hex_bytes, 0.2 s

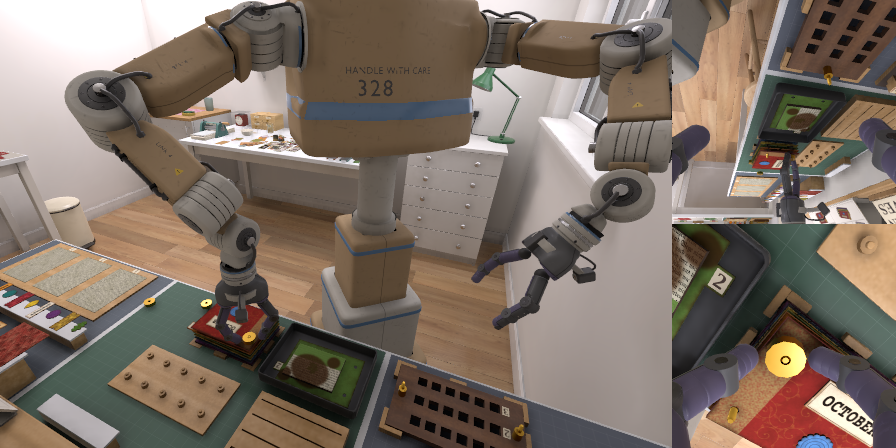R -166 498 449, 0 100 0, -98 0 -22, 31, tips 0 -24 146, 0 23 147. L 267 365 418, -57 82 5, -9 0 -100, 95, tips 0 56 146, 0 -55 147. Base. Camera 560, 1 48 88, 100 -1 0

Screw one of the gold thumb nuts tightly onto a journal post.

7FA8037F880B7F95FBC078008008008008008008008008008008008003F0800800800800800800800800800
